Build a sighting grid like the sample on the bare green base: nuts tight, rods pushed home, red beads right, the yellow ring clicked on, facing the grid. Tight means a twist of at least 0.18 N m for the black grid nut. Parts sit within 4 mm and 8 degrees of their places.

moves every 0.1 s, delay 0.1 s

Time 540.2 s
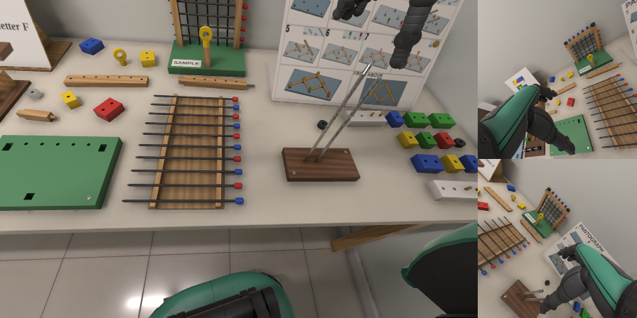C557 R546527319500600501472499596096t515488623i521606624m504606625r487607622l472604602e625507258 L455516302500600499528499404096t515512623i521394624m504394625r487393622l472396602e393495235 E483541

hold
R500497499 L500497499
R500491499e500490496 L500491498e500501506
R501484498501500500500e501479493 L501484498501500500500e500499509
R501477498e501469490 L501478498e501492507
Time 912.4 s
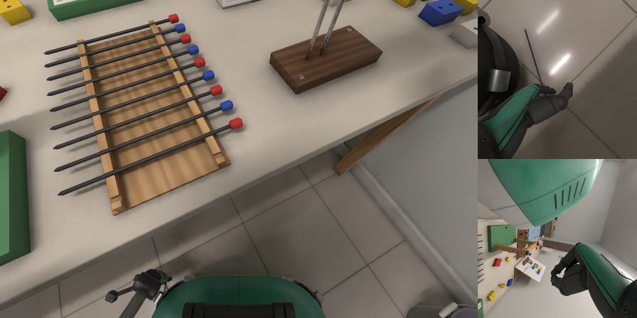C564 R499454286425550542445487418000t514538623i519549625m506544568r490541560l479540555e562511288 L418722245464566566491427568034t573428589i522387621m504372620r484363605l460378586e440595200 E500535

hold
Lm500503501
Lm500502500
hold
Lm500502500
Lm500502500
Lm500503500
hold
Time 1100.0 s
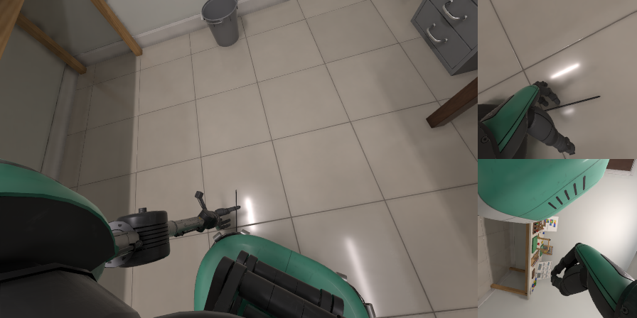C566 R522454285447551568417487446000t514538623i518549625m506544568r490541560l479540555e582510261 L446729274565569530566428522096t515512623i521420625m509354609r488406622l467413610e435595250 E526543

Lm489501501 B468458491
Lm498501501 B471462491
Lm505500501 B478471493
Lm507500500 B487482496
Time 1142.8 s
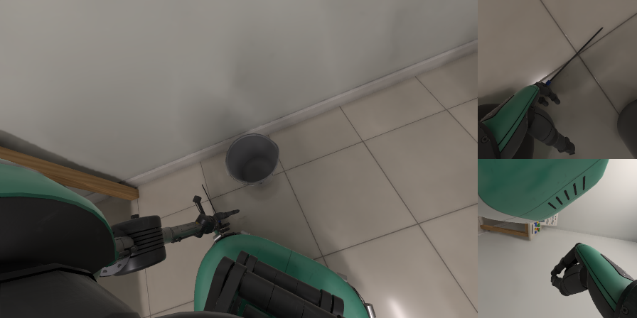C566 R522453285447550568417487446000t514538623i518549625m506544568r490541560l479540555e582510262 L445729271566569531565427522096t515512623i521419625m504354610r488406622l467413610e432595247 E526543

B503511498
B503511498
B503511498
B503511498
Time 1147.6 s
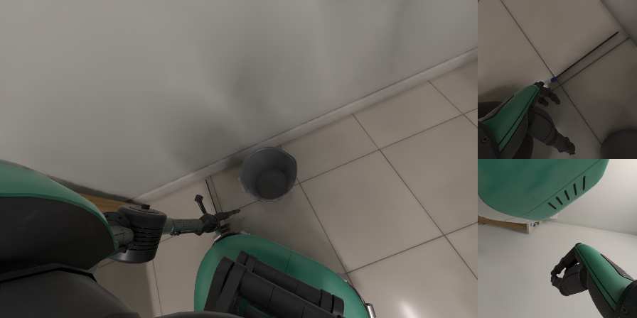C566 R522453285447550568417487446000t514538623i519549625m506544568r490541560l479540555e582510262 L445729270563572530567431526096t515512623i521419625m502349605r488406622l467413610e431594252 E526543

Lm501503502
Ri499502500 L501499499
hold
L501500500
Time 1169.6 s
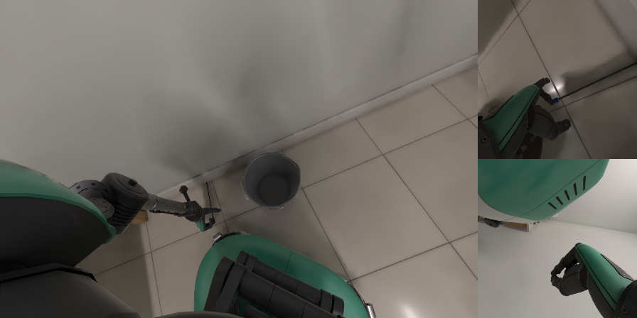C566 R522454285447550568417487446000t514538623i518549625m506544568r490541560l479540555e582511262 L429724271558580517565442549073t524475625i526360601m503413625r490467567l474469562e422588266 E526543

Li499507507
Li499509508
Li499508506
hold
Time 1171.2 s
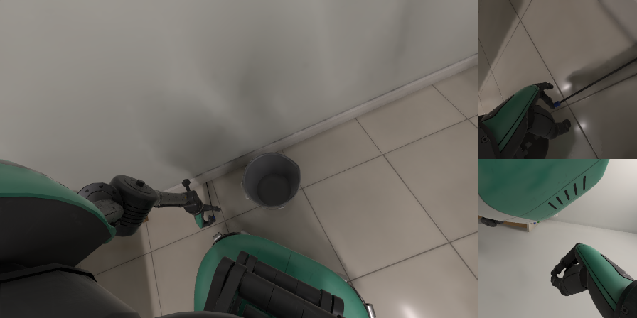C566 R522454285447550568417487446000t514538623i518549625m506544568r490541560l479540555e582511262 L429724272560580502567448552062t524475625i524373613m504422624r490467567l474469562e426590265 E526543

hold
Li499506505m500509502
hold
Li499506504
Li499508504
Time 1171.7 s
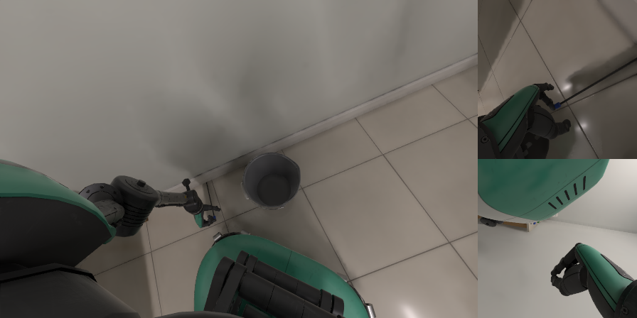C566 R522454285447550568417487446000t514538623i518549625m506544568r490541560l479540555e582511262 L429724272561580502567448552057t524475625i523378616m503428626r490467567l474469562e427590265 E526543

Li499508504m501501500
Li499507504
Li499507504
hold
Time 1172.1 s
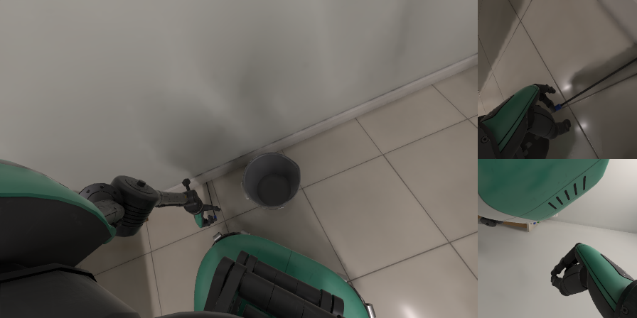C566 R522454285447550568417487446000t514538623i518549625m506544568r490541560l479540555e582511262 L429724272561580502567448552051t524475625i522386620m503431626r490467567l474469562e427590265 E526543

hold
Lt496497500i500506502
Lt496488500i500506502
Li500506502
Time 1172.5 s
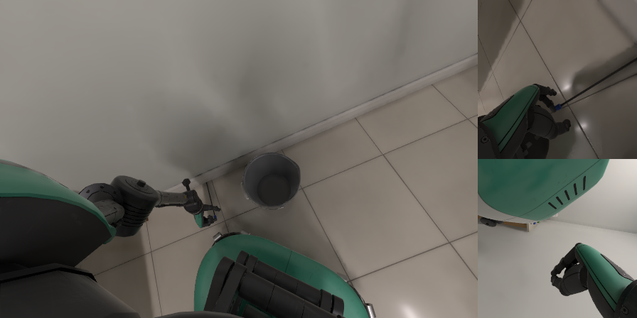C566 R522454285447550568417487446000t514538623i518549625m506544568r490541560l479540555e582511262 L429724272561580502567448552048t524474625i521392623m503431626r490467567l474469562e427590265 E526543

Li500505501
hold
Li500503500
Li500504500
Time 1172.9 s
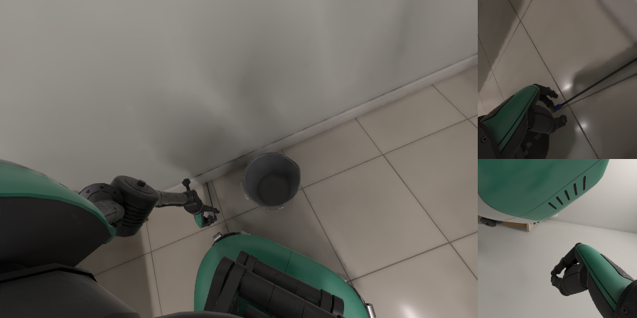C566 R522454285447550568417487446000t514538623i518549625m506544568r490541560l479540555e582511262 L429724272561580502567448552032t520463625i521401625m503431626r490467567l474469562e427590265 E526543

Li500505500
Li500506500
Li500506500
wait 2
Li500506500m501510500
hold
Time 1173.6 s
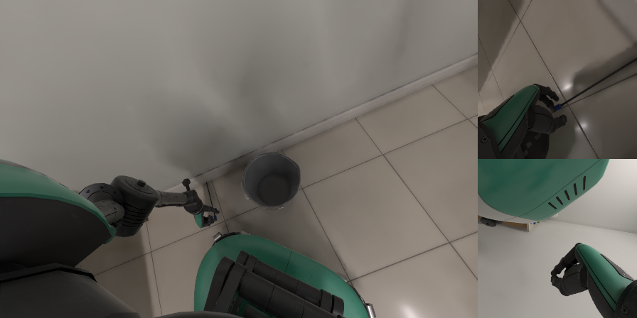C566 R522454285447550568417487446000t514538623i518549625m506544568r490541560l479540555e582511262 L429724272561580502567448552028t520463625i521409625m503431626r490467567l474469562e427590265 E526543

hold
hold
hold
hold
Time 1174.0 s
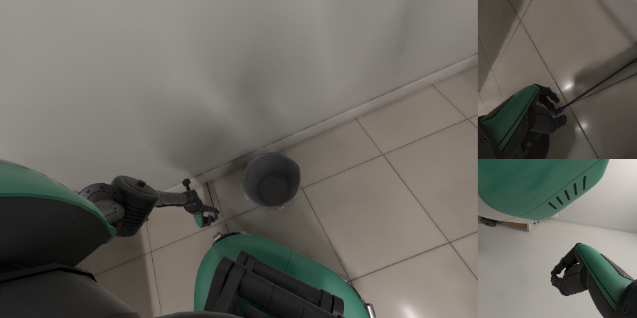C566 R522454285447550568417487446000t514538623i518549625m506544568r490541560l479540555e582511262 L429724272561580502567448552020t520462625i521415625m504440626r490467567l474469562e427590265 E526543

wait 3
Li500508500m501513495
Ri500502500
hold
hold
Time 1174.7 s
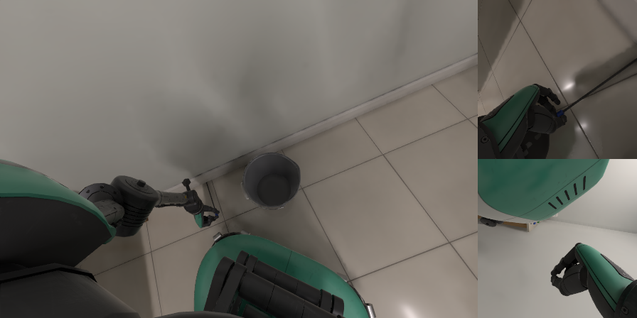C566 R522454285447550568417487446000t514538623i518549625m506544568r490541560l479540555e582511262 L429724272561580502567448552012t520463625i521421625m504451622r490467567l474469562e427590265 E526543

Lt499499500
hold
Lt498497499
Lt499496498
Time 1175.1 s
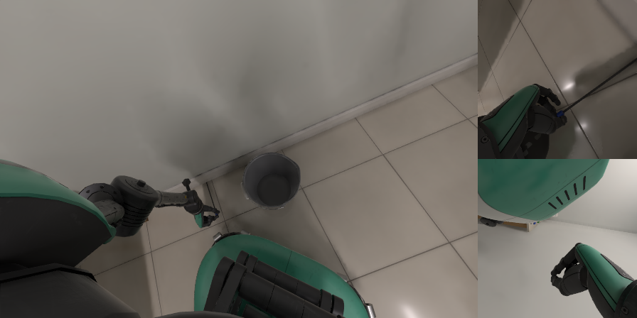C566 R522454285447550568417487446000t514538623i519549625m506544568r490541560l479540555e582511262 L429724272561580502567448552011t520464625i521422625m505452622r490467567l474469562e427590265 E526543

Lt499494497
Lt500493497
hold
hold
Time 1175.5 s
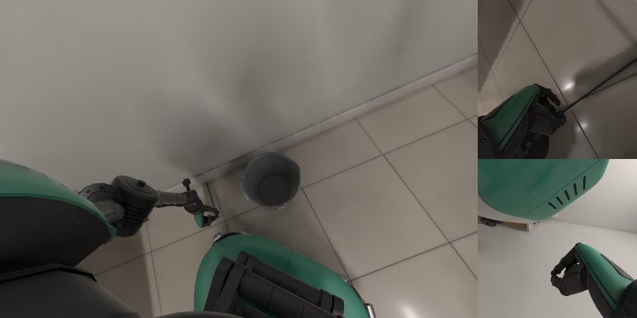C566 R522454285447550568417487446000t514538623i519549625m506544568r490541560l479540555e582511262 L429724272561580502567448552010t519461623i521422625m505451622r490467567l474469562e427590265 E526543

Lt501503502i501509501l504499500
Lt503503502
Lt505503502i500510500
Lt506501501i499509499l503499500
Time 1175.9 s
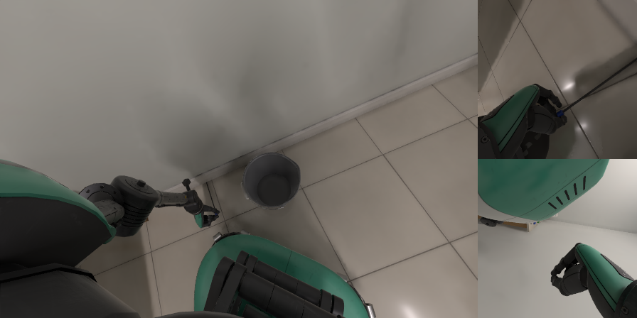C566 R522454285447550568417487446000t514538623i519549625m506544568r490541560l479540555e582511262 L429724272561580502567448552008t521464625i522430626m505453622r490467567l477468562e427590265 E526543

Lt500500501i499507499l503499500
Lt496500500l503499500
Lt494499500
Ri499502500
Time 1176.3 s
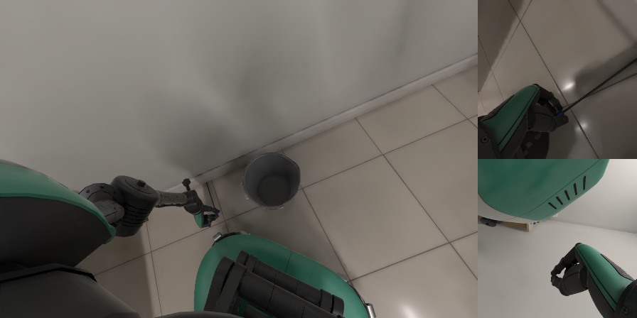C566 R522454285447550568417487446000t514538623i519549625m506544568r490541560l479540555e582511262 L429724272561580502567448552004t522465626i521438625m505454621r491467568l480467562e427590265 E526543

hold
hold
Lt501500500i500503500
Ri500502500 Lt503500500
Ri500502500 Lt504500500i500503500
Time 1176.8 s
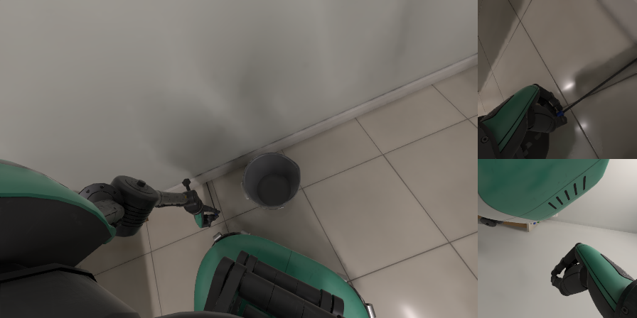C566 R522454285447550568417487446000t514538623i518549625m506544568r490541560l479540555e582511262 L429724272561580502567448552004t519465626i521438626m505454621r491467568l480467562e427590265 E526543

Ri500502500 Lt505500500i500505500
Ri500502500 Li501506499
Ri500502500 Lt502500500i501507499
Ri500502500 Lt498499500i500506498
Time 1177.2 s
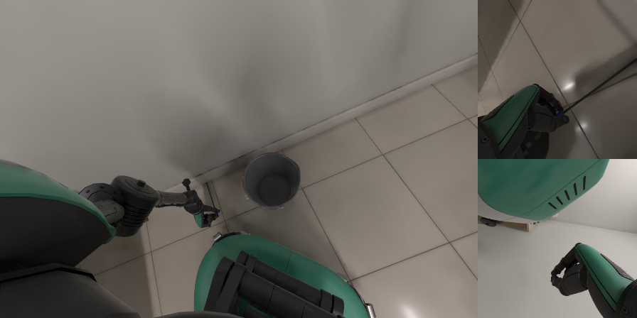C566 R522454285447550568417487446000t514538623i518549625m506544568r490541560l479540555e582511262 L429724272561580502567448552003t524466626i522441626m505455620r491467568l480467562e427590265 E526543

Ri500502500 Lt495498499i499504498m500498501
Ri500502500
Ri500502500
Ri500502500
Ri500502500
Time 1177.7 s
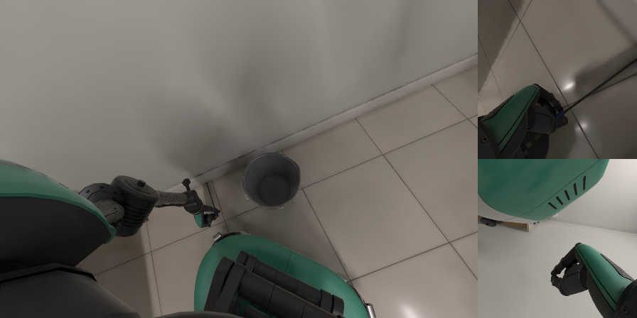C566 R522454285447550568417487446000t514538623i518549625m506544568r490541560l479540555e582511262 L429724272561580502567448552002t520466626i521442625m505456620r491467568l480467562e427590265 E526543

Ri500502500
Ri500502500 L500500500
Ri500502500 L500500499
Ri500502500 L500500498
Ri500502500 L501500498
Ri500502500 L502500497
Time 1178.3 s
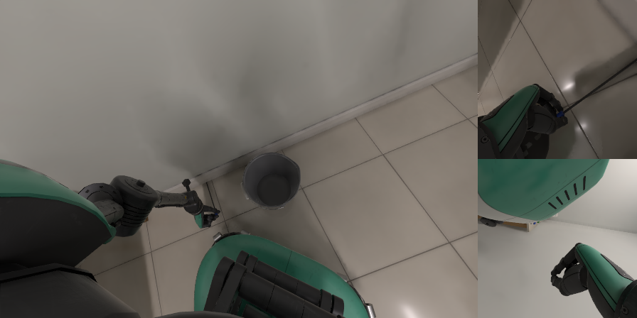C566 R522454285447550568417487446000t514538623i518549625m506544568r490541560l479540555e582511262 L429724271560580502567448552003t520466626i521442625m505455620r491467568l480467562e426590265 E526543

L502499496t502498500i500498501
L501499496i500496501
L501499496t503498500i500495501
L502500497
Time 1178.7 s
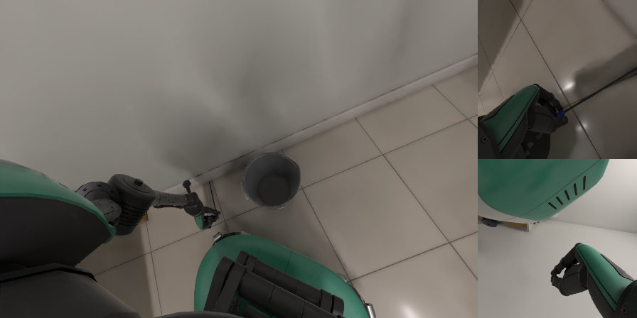C566 R522454285447550568417487446000t514538623i518549625m506544568r490541560l479540555e582511262 L430724270560580502567448552004t522465626i521439626m505453621r491467568l480467562e425589266 E526543

Lt500500499i500501499
Li500503499
Lt498500500
Lt498500500i500504500
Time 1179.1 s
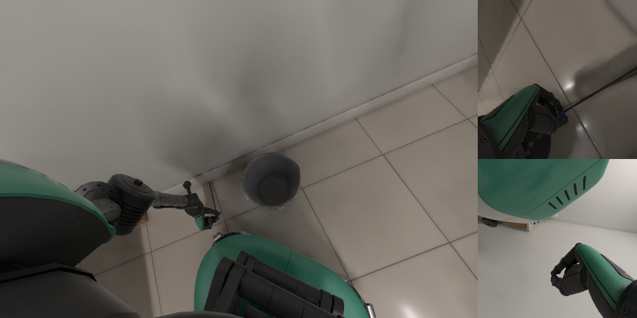C566 R522454285447550568417487446000t514538623i518549625m506544568r490541560l479540555e582511262 L430724269560580502567448552004t522465625i521439625m505453621r491467568l480467562e425589266 E526543

L500499499t497500501i500505500
L500498499i500506499
L500496499t498500501
L501495498i499504498
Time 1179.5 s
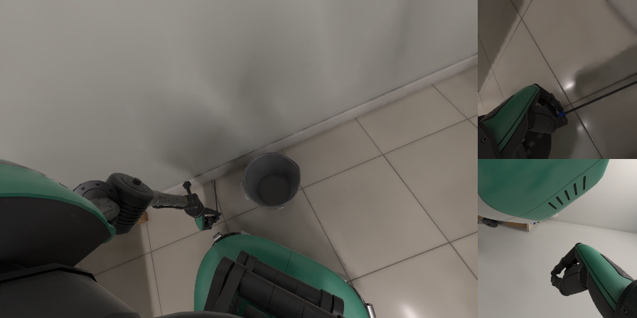C566 R522454285447550568417487446000t514538623i518549625m506544568r490541560l479540555e582511262 L430723269560580502567448552005t519467627i521442626m505453621r491467568l480467562e424588266 E526543

L501493497t501499500i499501498
L502492495i499498499
L502492496t503498499i499495500
L502492495
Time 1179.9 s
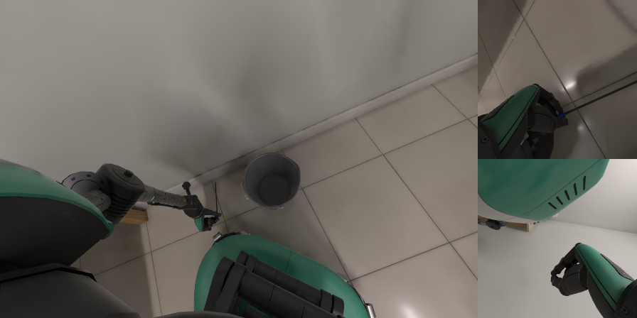C566 R522454285447550568417487446000t514538623i518549625m506544568r490541560l479540555e582511262 L431721268560580502568448552005t520468627i520442624m505453621r491467568l480467562e421585270 E526543

L502493497t501499499i501499501
L500494497i501501501
L501495497
hold
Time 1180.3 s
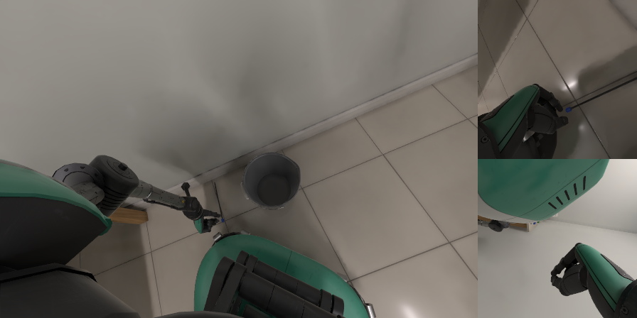C566 R522454285447550568417487446000t514538623i518549625m506544568r490541560l479540555e582511262 L431718266560580502568448552005t521466626i521439625m505453621r491467568l480467562e418582273 E526543

L501498500i500501500
hold
hold
hold
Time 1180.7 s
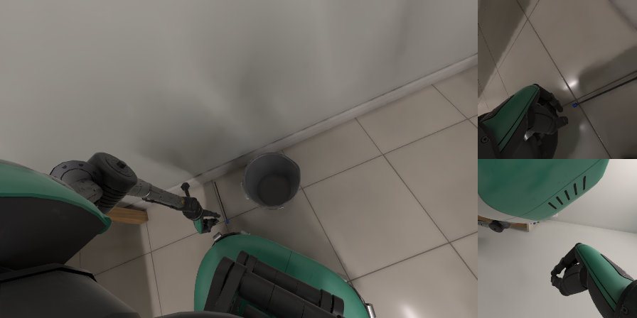C566 R522454285447550568417487446000t514538623i518549625m506544568r490541560l479540555e582511262 L431717266560580502568448552004t521466626i521441626m505453621r491467568l480467562e418581275 E526543

hold
hold
L499500499
hold
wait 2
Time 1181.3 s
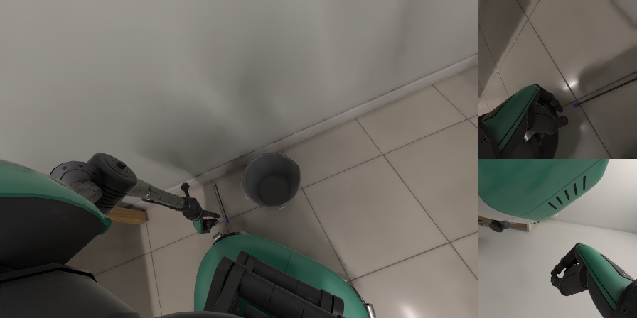C566 R522454285447550568417487446000t514538623i518549625m506544568r490541560l479540555e582511262 L431717266560580502568448552004t521466626i521441626m505453621r491467568l480467562e418581274 E526543

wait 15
Lt499496499i500492500m499488504
Lm500491501
Lt499497499i499486502m500490501
Li500484502m500489502
Li500484501m500487503
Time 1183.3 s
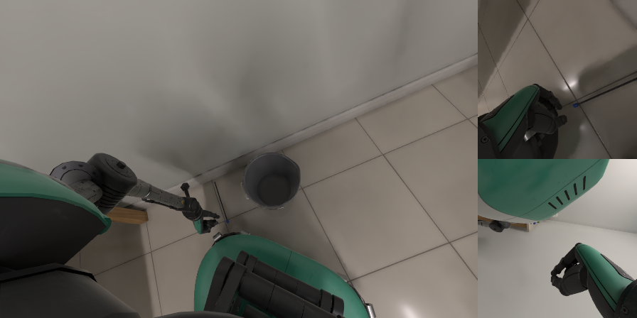C566 R522454285447550568417487446000t514538623i518549625m506544568r490541560l479540555e582511262 L431717266560580502568448552010t520463625i521432626m505444623r491467568l480467562e418581274 E526543

Li500488499m500487503
Li500489499m500488501
Li500489498m500488501
Lm500488500
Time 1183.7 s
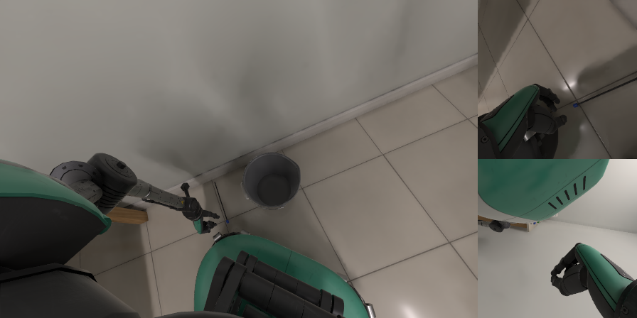C566 R522454285447550568417487446000t514538623i518549625m506544568r490541560l479540555e582511262 L431717266560580502568448552026t520463625i520415627m504429626r491467568l480467562e418581274 E526543

Lm500487500
Lm500487499
Lm500489499
hold
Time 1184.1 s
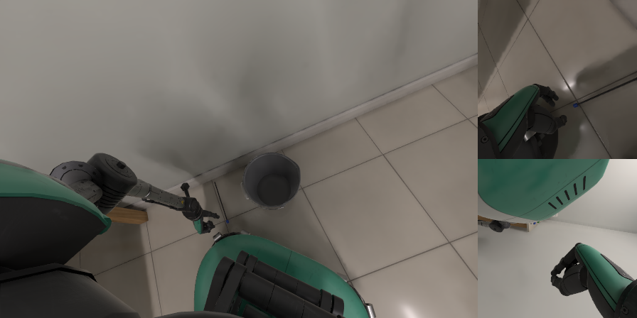C566 R522454285447550568417487446000t514538623i518549625m506544568r490541560l479540555e582511262 L431717266560580502568448552038t520463625i521407625m504413626r491467568l480467562e418581274 E526543

hold
hold
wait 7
Ri499501500 Lt501493498
hold
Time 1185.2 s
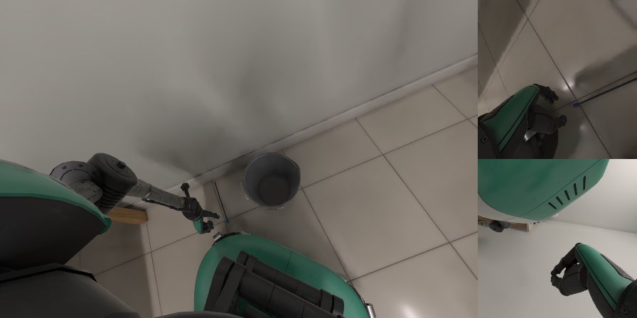C566 R522454285447550568417487446000t514538623i518549625m506544568r490541560l479540555e582511262 L431717266560580502568448552041t520463625i521407625m504407625r491467568l480467562e418581274 E526543

hold
Ri500502500 Lt500497499
Ri500502500
Ri500502500
Ri500502500
Ri500502500
Ri500502500
Ri500502500
Ri500502500
Ri500502500
Ri500502500 Lt503509502i500500501m500492500
Ri500502500 Lt504519502i501487498m500482498
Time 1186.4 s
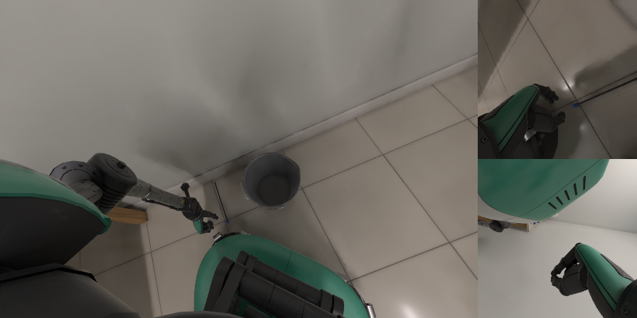C566 R522454285447550568417487446000t514538623i518549625m506544568r490541560l479540555e582511262 L431717266560580502568448552034t521456623i521406625m504407625r491467568l480467562e418581274 E526543

Ri500502500 Lt503518502i502483496m500482498
Ri500502500 Li503483495m500482496
Ri500502500 Li503484493m500483494
Ri500502500 Li502485493m500485494
